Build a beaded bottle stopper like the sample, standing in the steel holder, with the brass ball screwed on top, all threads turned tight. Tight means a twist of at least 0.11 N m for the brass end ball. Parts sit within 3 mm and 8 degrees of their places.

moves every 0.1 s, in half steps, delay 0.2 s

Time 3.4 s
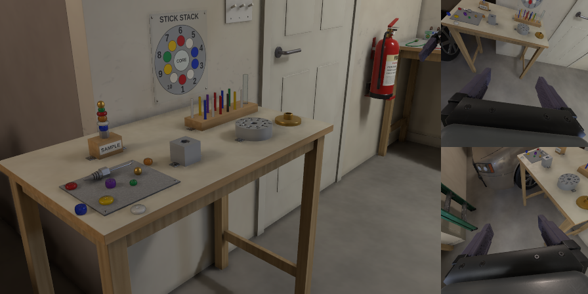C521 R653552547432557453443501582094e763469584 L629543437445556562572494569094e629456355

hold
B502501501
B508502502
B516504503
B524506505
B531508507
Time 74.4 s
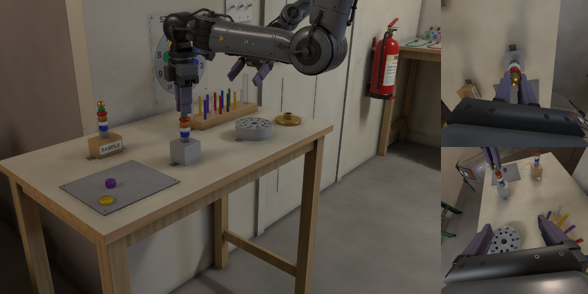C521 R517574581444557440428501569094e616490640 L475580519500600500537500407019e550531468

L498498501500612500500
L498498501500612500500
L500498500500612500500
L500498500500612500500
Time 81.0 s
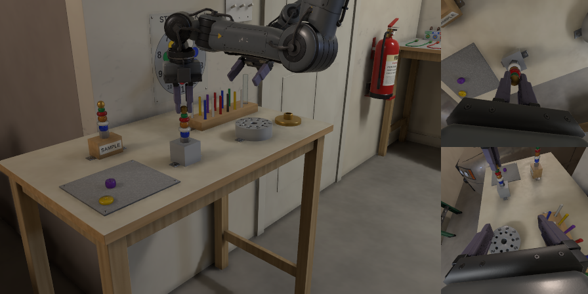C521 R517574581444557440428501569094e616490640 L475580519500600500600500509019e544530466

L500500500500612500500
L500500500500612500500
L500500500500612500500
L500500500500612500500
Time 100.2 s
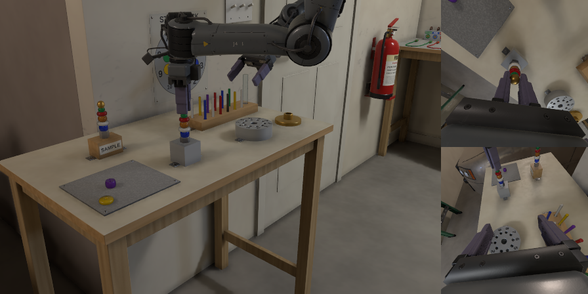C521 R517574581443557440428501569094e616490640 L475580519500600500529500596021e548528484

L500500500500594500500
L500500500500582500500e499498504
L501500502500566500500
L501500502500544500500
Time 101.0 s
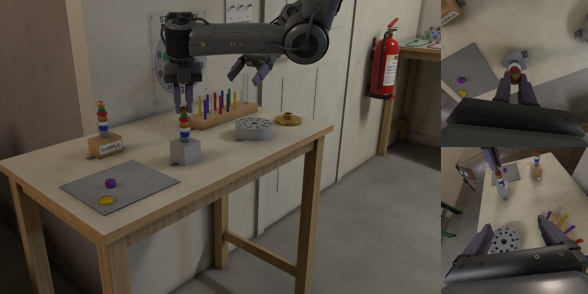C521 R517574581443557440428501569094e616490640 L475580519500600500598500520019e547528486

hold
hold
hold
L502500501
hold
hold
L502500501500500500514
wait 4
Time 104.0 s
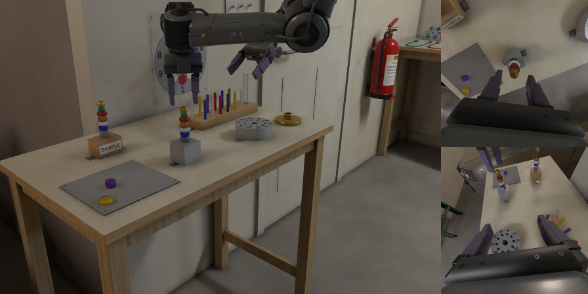C521 R517567581443557440428501569094e616484640 L475573519500600500598500519050e547521489

hold
hold
L501500498501500502500
L501490498506494507500
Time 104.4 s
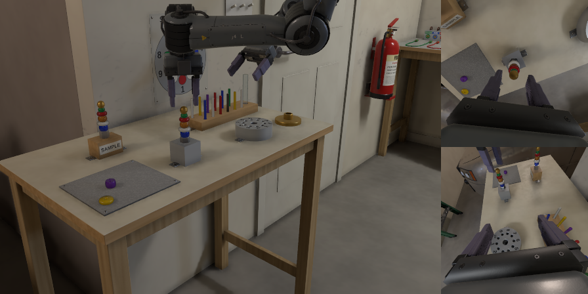C521 R517569582443557440428500569094e616486640 L475575519500600500598500519050e547523489

L501476498512488513500e532510482
L501468498518486518500e545514468
L503464497523484520500e546516457
L501462498525482522500e543514454
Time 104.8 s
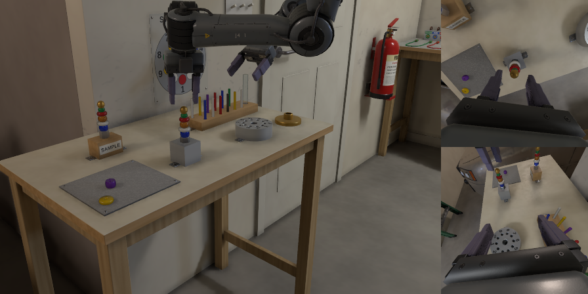C521 R517570581443557440428501569094e616486640 L475573519494600505597504523050e551524487

L501460498525482520500e535514444
L501458496525482520500e525514424
L501458498525482520500e512510394
L501464496524484516500e504504380
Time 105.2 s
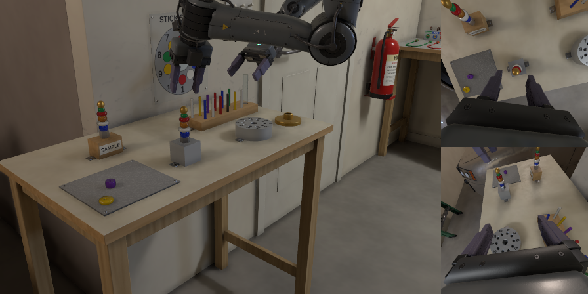C521 R517570581444557440428501569094e616486640 L476564518477595520592514538050e560527477

L503468497523488514500e499492377
L504472499520490511500e499486392
L502478499517492509500e500484416
L500486500e499490454
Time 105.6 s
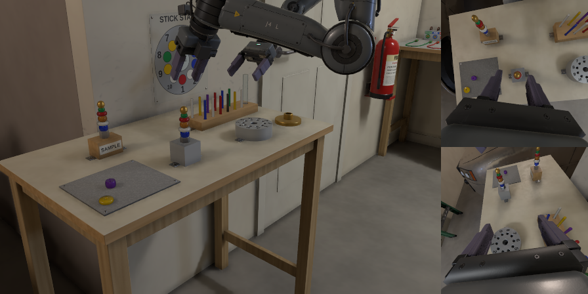C521 R517570581444557440428501569094e616486640 L476556517462587532584518551050e561528452

hold
hold
hold
hold
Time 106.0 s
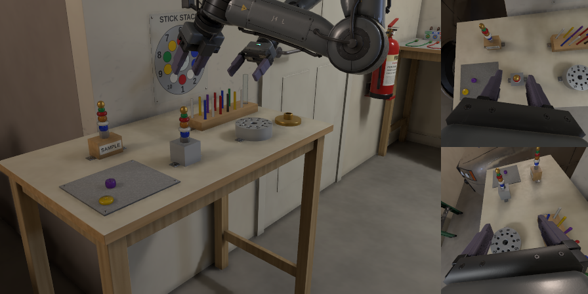C521 R517570581443557440428501569094e616486640 L477553517457582537581517555050e561526441

hold
hold
hold
L499500498
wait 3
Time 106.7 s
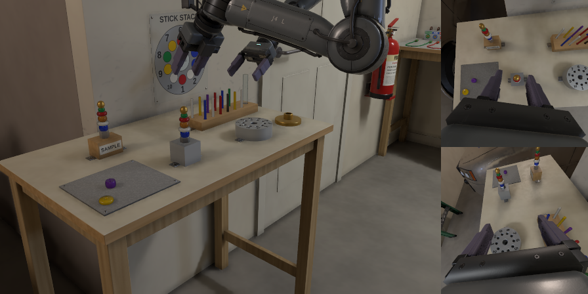C521 R517570581443557440428501569094e616486640 L477553517457582537582517555050e561526441

hold
hold
hold
hold
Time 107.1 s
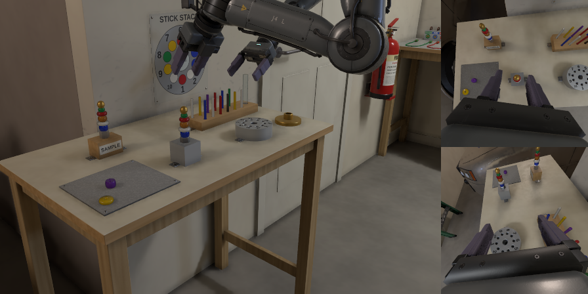C521 R517570581443557440428501569094e616486640 L477553517457582537582517555050e561526441

hold
hold
hold
hold
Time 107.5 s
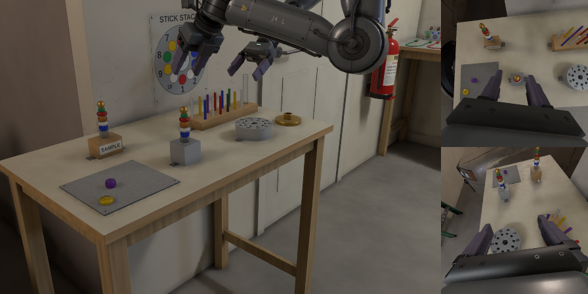C521 R517570581443557440428501569094e616486640 L477553517457582537582517555050e561526441

done
